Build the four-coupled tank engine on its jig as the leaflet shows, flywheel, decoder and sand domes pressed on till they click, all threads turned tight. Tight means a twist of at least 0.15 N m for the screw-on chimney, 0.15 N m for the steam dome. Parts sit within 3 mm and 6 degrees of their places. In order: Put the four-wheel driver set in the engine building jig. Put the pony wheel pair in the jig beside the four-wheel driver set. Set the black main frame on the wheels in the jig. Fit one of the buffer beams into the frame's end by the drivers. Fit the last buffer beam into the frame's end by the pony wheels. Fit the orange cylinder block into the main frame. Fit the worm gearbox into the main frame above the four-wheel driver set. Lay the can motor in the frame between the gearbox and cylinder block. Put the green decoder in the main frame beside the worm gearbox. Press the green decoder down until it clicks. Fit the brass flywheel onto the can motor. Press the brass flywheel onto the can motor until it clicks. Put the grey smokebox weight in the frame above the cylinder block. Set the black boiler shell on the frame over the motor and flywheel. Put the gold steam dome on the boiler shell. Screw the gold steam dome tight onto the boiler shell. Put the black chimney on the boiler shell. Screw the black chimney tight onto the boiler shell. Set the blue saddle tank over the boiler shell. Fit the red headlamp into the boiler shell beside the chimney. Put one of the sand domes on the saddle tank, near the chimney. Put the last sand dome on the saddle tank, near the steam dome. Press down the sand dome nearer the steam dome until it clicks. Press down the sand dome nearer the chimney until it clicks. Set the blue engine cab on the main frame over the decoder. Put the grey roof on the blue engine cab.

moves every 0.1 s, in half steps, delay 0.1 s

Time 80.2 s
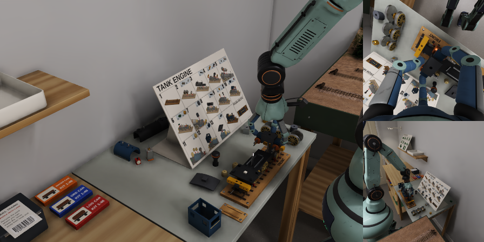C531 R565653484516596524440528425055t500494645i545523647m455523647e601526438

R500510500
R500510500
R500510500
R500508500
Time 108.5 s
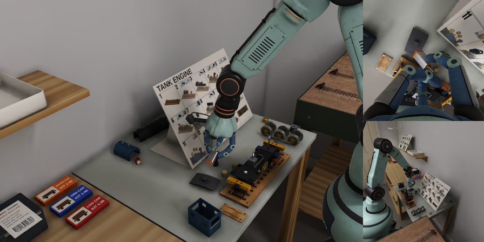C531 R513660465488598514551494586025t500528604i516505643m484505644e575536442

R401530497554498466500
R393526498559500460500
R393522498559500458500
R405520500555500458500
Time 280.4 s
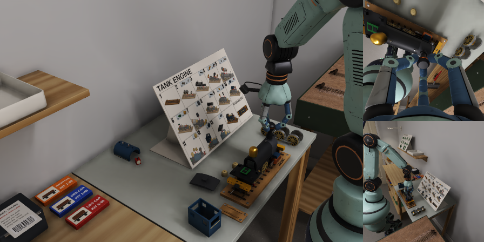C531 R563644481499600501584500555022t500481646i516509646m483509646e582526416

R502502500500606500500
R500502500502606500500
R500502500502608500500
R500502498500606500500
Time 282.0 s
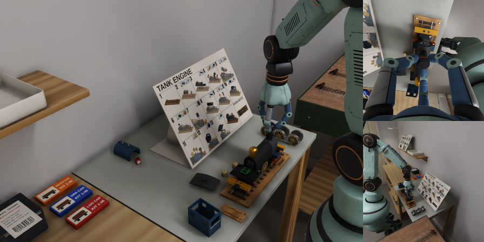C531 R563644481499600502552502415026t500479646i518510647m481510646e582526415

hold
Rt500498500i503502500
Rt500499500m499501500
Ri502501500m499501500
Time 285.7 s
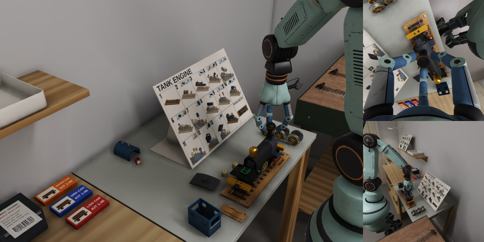C531 R563644481500600502497502400036t500474646i523513647m477513646e582526415

hold
Rt500504500i495498500m504498500
hold
Rt500504500i495497500m504498500
Rt500504500i495497500m504498500
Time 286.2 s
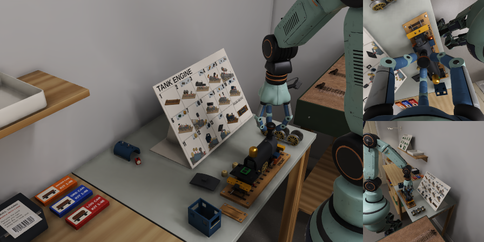C531 R563644481500600502497502400029t500477646i519511647m480511646e582526415

Rt500504500i499499500m504498500
Rt500502500m504498500
Rt500503499i493496497m505497498
Rt500510496i484491492m513493493
R500500500500508500500t500513494i480488489m517490490
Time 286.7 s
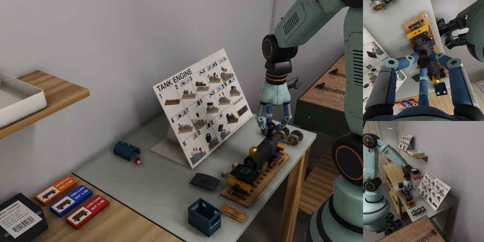C531 R563644481500600501497501400023t500480646i517510647m483509647e582526415

R500500500500546500500t500513494
R500500500500586500500i482490490m516491491
R500500500500602500500t500513493i481489489m517491490
R500500500500606500500t500515492i479488487m519489488
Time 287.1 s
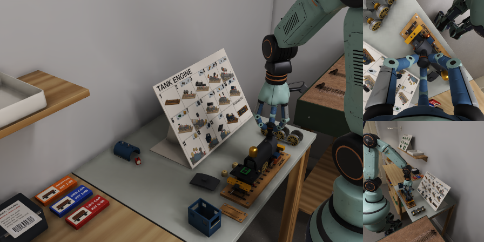C531 R563644481500600501438501421022t500481646i517509647m484509646e582526415

R500500500500608500500t500517491i477487485m521488486
R500500500502608500500t500518491i476486485m522488486
R500500500502608500500
R500500500500608502500
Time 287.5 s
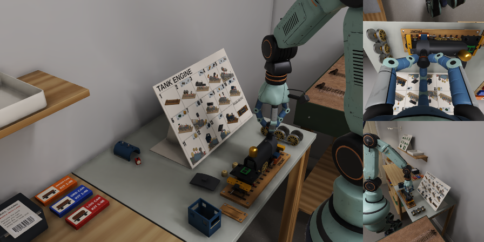C531 R563644481501600501400501491022t500481646i516509646m484509646e582526415

R500500500500608502500
R500500500500608500500
R500500500500608500500
R500500500502608500500
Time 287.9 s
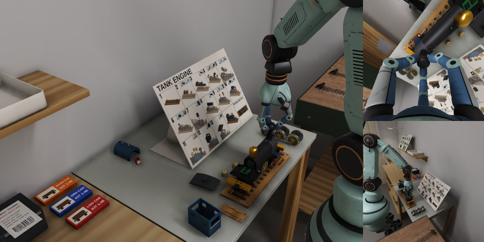C531 R563644481500600501419500558022t500481646i516509646m484509646e582526416

R500500500502608500500
R500500500500606500500
R500500500500608500500
R500500500502608500500
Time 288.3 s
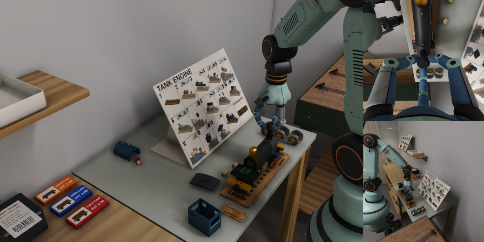C531 R563644481501600501497499600022t500481646i516509646m484509646e582526416

R500500500502608500500
R500500500500608500500
R500500500500608500500
R500500500502606500500
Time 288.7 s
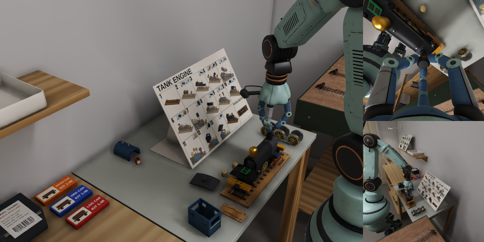C531 R563644481500600501563499578022t500481646i516509646m484509646e582526416

R500500500502608500500
R498500500500610500500
R500500500500608500500
R500500500502608500500
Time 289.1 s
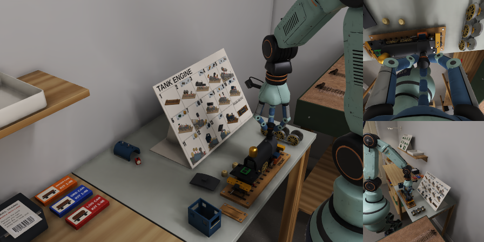C531 R563644481500600501600500507022t500481646i516509646m484509646e582526416

R500500500502606500500
R500500500500606500500
R500500502500608500500
R500500502500602500500i476487485m522487486
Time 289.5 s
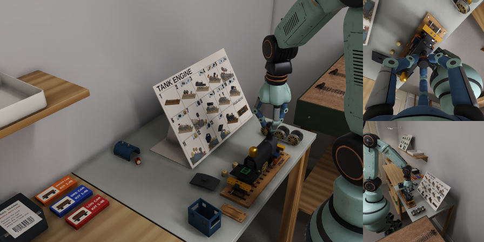C531 R563644481500600501567501426022t500481646i516509646m484509646e582526416

R500500500500564500500
hold
Rt500515493i479489488m519489489
R500500500500500500500t500512495i483491491m516491492
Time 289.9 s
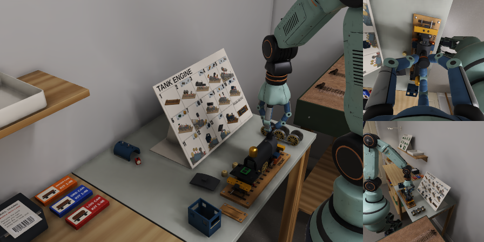C531 R563644481500600501552501415024t500480646i517510647m483509646e582526416

Rt500509496i487493494m512493494
Rt500503499i495497498m504498498
Rt500499500i501500500m499500500
Rt500497500i502501500m498501500
Rt500496500i504502500m497502500
hold
Rt500499500i503502500m497502500
Rt500499500
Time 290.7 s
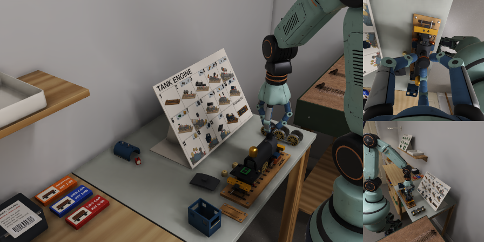C531 R563644481500600501552501415031t500476646i521512647m480511646e582526416

Rt500499500i502501500
Rt500498500m499501500
R500500500500492500500m499501500
R500500500500456500500
R500500500500416500500
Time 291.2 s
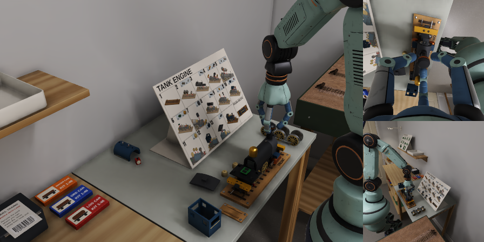C531 R563644481500600501558501419036t500474646i523513647m478513646e582526416

R500500500500396500500
R500500500500392500500
R500500500500392500500
R500500500500392500500
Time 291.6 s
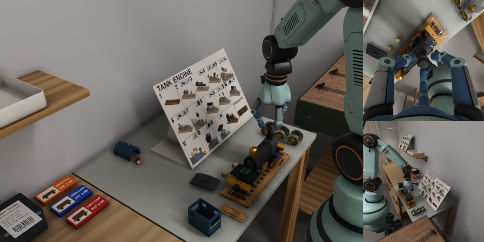C531 R563644481500600501598500482036t500474646i523513647m477513646e582526416

R500500500500392500500
R500500500500392500500
R500500500498392500500
R500500500498392498500
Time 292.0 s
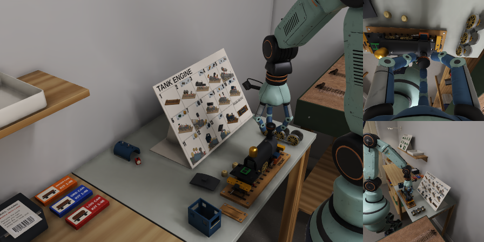C531 R563644481500600501580499559036t500474646i523513647m477513646e582526416

R500500502500394500500
R500500502500394500500
R500500500500392500500
R500500500500392500500
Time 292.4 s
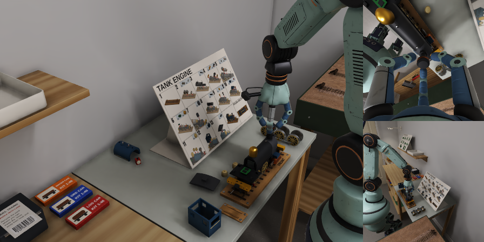C531 R563644481500600501513499599036t500474646i523513647m477513646e582526416

R500500500500392500500
R500500500498394498500
R500500500498394498500
R500500500500392500500
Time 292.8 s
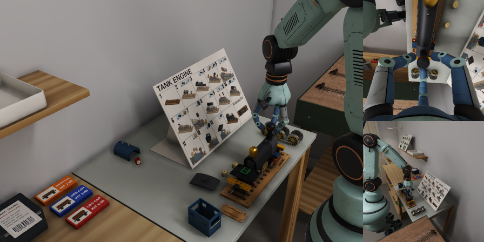C531 R563644481501600501437500577036t500474646i523513647m477513646e582526416

R500500500500392500500
R500500500500392500500
R500500500500392500500
R500500500500392500500
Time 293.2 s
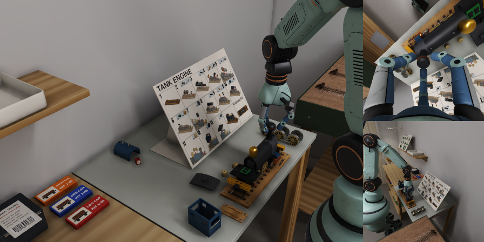C531 R563644481500600501400500506036t500474646i523513647m477513646e582526416

R500500500500394498500
R500500500500392498500
R500500500498392500500
R500500500498392500500
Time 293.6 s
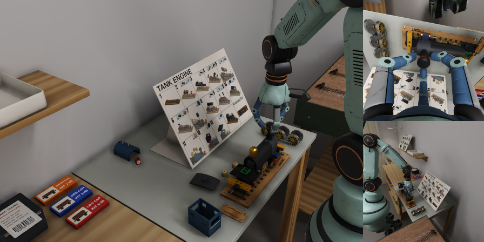C531 R563644481500600501434501425036t500474646i523513647m477513646e582526416

R500500500500392500500
R500500500500400500500
R500500500500438500500
hold
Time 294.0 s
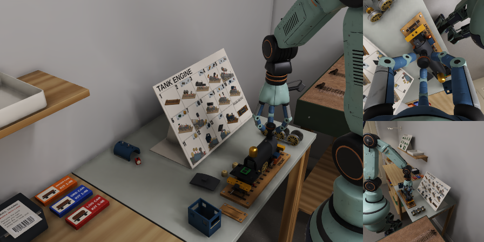C531 R563644481500600501495501400036t500474646i523513647m477513646e582526416

hold
hold
Rt500504500i495497499m504498500
hold
Rt500504500i495497500m504498500
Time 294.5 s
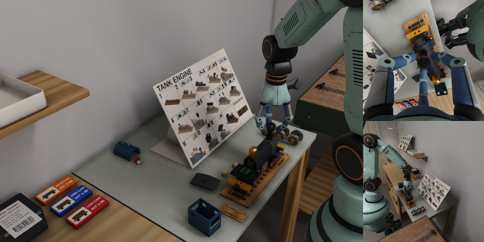C531 R563644481500600501496501400032t500476646i521512647m479512647e582526416

Rt500504500i496498500m504498500
Rt500504500i500501500m504498500
Rt500504500i501501500m504498500
R500500500t500505498i490494496m508495496
Rt500511495i482489491m515491491
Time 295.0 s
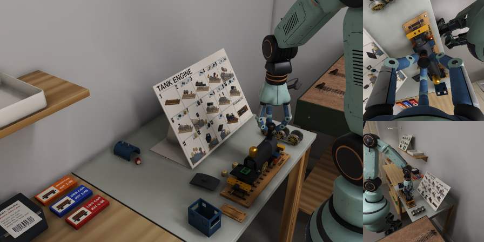C531 R563644481500600501496501400023t500480646i518510647m483510647e582526416

R500500500500524500500i484491492
R500500500502566500500t500512494i483491491m516491490
R500500500502596500500m516491491
R502498500500606500500t500513493i482490490m517490490
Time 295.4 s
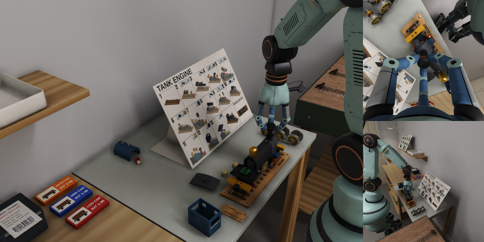C531 R563644481500600502455502411022t500481646i517509646m484509646e582526415

R502498500500606500500t500515493i480489489m519489489
R500500500500608500500t500516492i478488487m521487487
R500498500500610502500t500517491i477487486m522487486
R502498500500608502500
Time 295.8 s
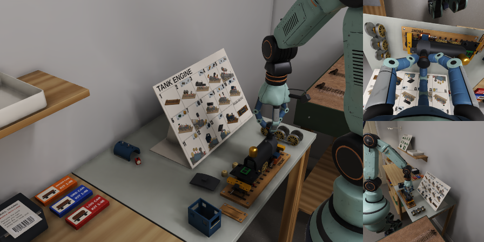C531 R563644481500600501404500472022t500481646i517509646m484509646e582526416

R502498500502606500500
R500498500500608500500
R500498500500608500500
R500498500500608500500
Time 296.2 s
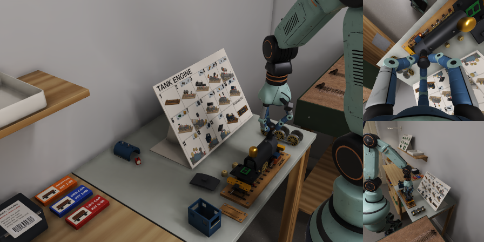C531 R563644481500600501413500550022t500481646i517509646m484509646e582526416

R500498500502608500500
R500498500502608500500
R500498500500608500500
R500500500500608500500
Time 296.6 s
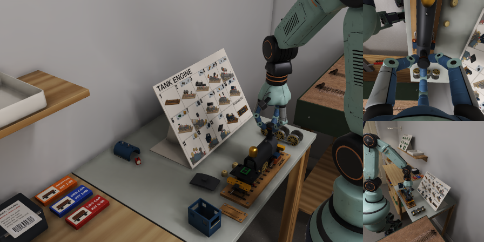C531 R563645481500600501487499599022t500481646i517509646m484509646e582526416

R500500500500608500500
R500498498502608500500
R500498500502608500500
R500500500500608500500
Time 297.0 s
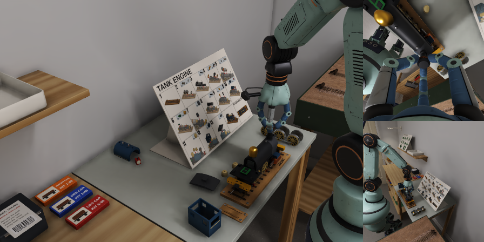C531 R563645481500600502554499584022t500481646i517509646m484509646e582526416

R500500500500610502500i477488486m522486486
R500498500500608500500
R500498500500608500500
R500500500500608500500
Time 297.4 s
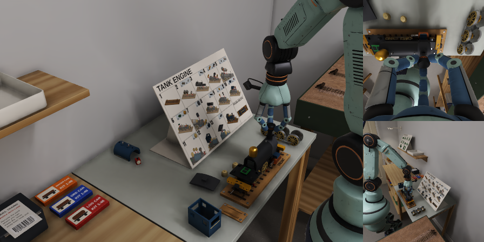C531 R563645481500600501598500518022t500481646i517510646m484509646e582526416

R500500500502608500500
R500498500502608500500
R500498500500608500500
R500500500500606500500
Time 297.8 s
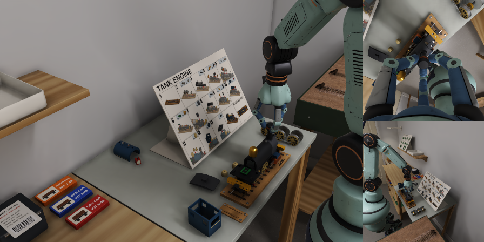C531 R563645481500600501574501433022t500481646i516510646m484509646e582526416

R500500500500582500500
R500498500500542500500
Rt500514493i480489489m519488489
Rt500511494i484491491m515490491
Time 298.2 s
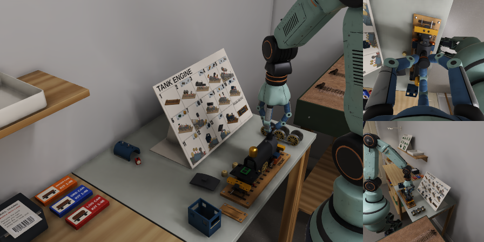C531 R563645481500600501552501415022t500481646i517510646m483508646e581526416

hold
hold
Ri484492492
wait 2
Rt500506497i492496496m508495496
Rt500499500i500499500m501500500
Rt500498500i502501500m498501500
Rt500496500i503502500m497502500
Ri503502500m497502500
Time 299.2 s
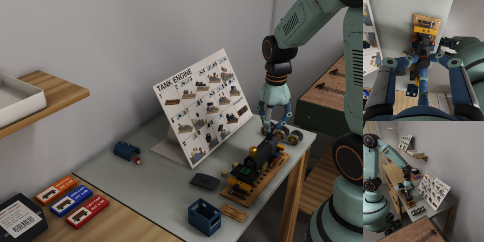C531 R563644481500600501552501415027t500478646i519511646m481510646e582526416

Rt500498500m498501500
Ri502501500m497502500
Rt500499501i502501500
Rt500498501
Rm499501500
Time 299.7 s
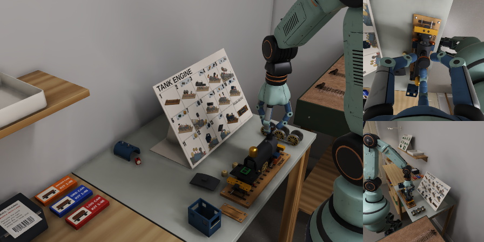C531 R563644481500600501552501415034t500475646i522512647m478512646e582526416

R500498500500476500500
R500498500500434500500
R500500500500406500500
R500500500500398500500
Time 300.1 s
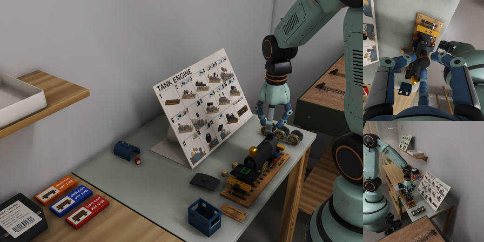C531 R563644481500600501577501436036t500474647i523513647m477513646e582526416

R500498500500396500500
R500498500500394500500
R500500500500394500500
R500500500500396500500
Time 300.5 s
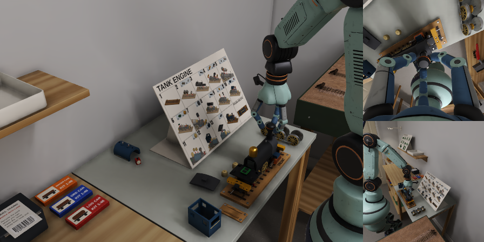C531 R563644481500600502599500510036t500474647i523513647m477513646e582526415

R500500500498396500500
R500500500498396500500
R500500502500396500500
R500500500500396500500
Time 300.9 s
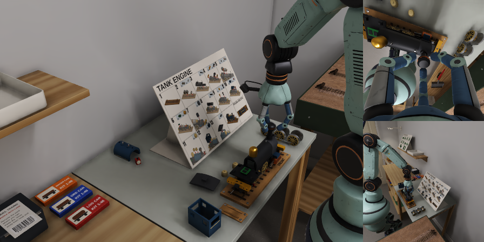C531 R563644481500600501563500578036t500474647i523513647m477513646e582526416

R500500500500394500500
R500500500500396500500
R500500500500396498500
R500500500500396498500
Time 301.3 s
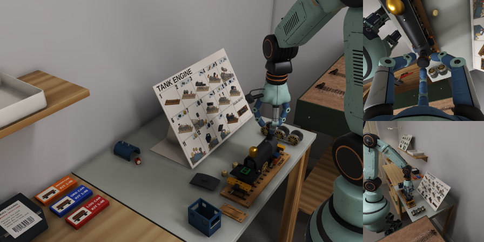C531 R563644481500600501479499598036t500474647i523513647m477513646e582526415

R500500500498394500500
R500500500498396500500
R500500502500394500500
R500500500500394500500
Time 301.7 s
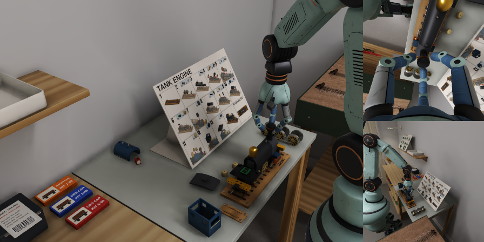C531 R563644481500600501416500554036t500474647i523513647m477513646e582526416

R500500500500418500500
R500500500500460500500
hold
hold
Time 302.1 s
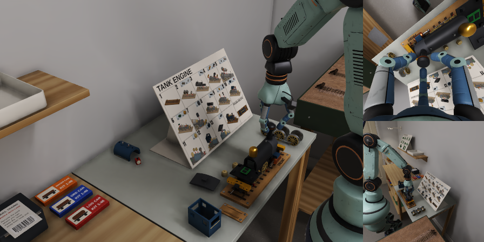C531 R563644481500600501402500519036t500474647i523513647m477513646e582526416

hold
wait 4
Rt500505500i496498500m504498500
hold
Rt500505500i496498500m504498500
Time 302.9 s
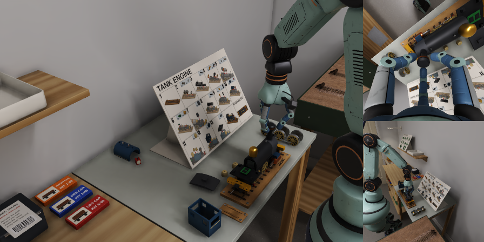C531 R563644481500600501402500519029t500478647i520511647m480511646e582526416

Rt500505500i495497500m504498500
Rt500500499m504498500
R500502500t500499500i499500500m504498500
R500502500t500506498i494497497m505498498
Rt500514495i485492492m513493493
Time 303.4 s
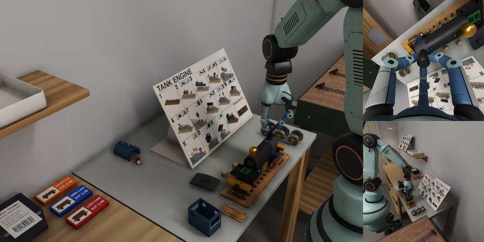C531 R563644481500600501402500519024t500480647i517510647m483510647e582526416

Rt500516493i482489490m517491490
hold
R500500500500524500500m516490491
R500500500500566500500
R500500500500596500500
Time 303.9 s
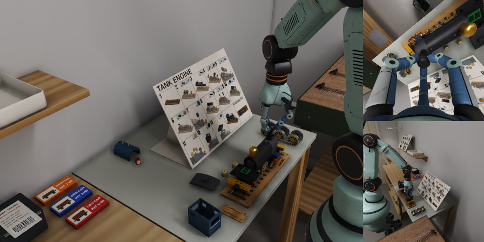C531 R563644481500600501406500533022t500481646i517510646m484510646e582526416

R500500500500602500500i482489489m517489490
R500500500500606500500t500516492i479488487m519488488
R500500500500606500500t500518491i477487486m521487486
R500500500502606500500t500519490i476486485m522486485
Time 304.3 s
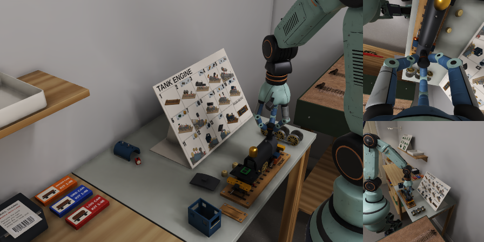C531 R563644481500600500465500594022t500481646i517509646m484510646e581526416

R500500500502604500500
R500500500500604500500m522486486
R500500500500606500500
R500500500502604500500
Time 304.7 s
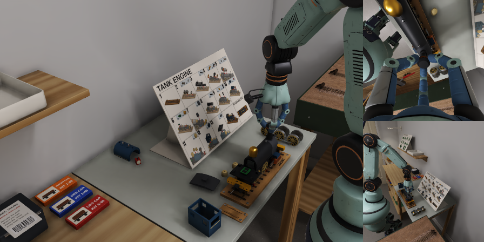C531 R563644481500600501533499594022t500481646i517509646m484510646e582526416

R500500500502604500500
R500500500500604502500
R500500500500606502500
R500500500502606500500t500516492i479488487m519487488
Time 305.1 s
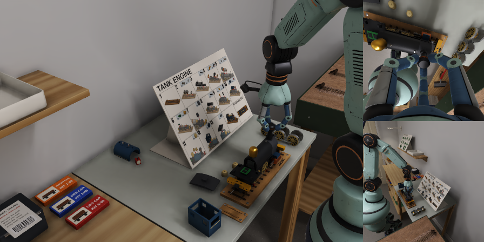C531 R563644481499600501590500543022t500481646i517509646m484510646e582526416

R500500500502604500500t500513494i482491490m514489491
R500500500500604500500
R500500500500496500500t500515493i478491489m515486490
Ri477493488m513484490
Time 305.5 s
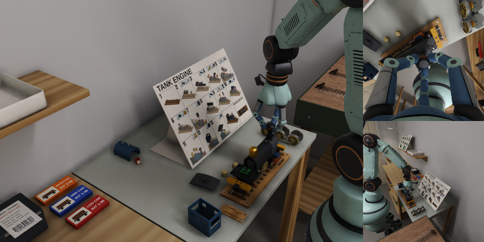C531 R563644481500600502597501477022t500481646i519507646m486512645e582526415

Rm515485490
Ri481490489m517487489
hold
Rt500514494i483491491m516488491
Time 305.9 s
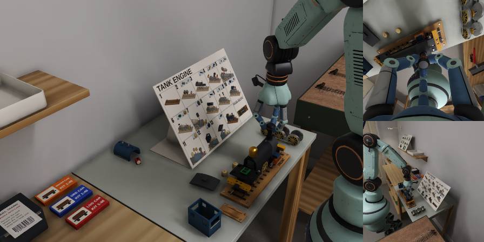C531 R563644481499600502600501498022t500481646i516510646m483509646e582526415

hold
R500500500
hold
R500500500500506500500
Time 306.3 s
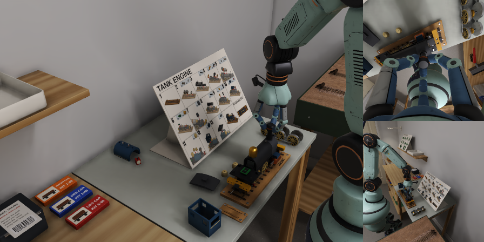C531 R563644481499600502600501497022t500481646i516510646m483509646e582526415

R500500500500516500500
R500500500500524500500i482491490m516488490
R500500500500526500500t500516492i479490488m518486488
R500500500500526500500t500518491i477489486m520484486
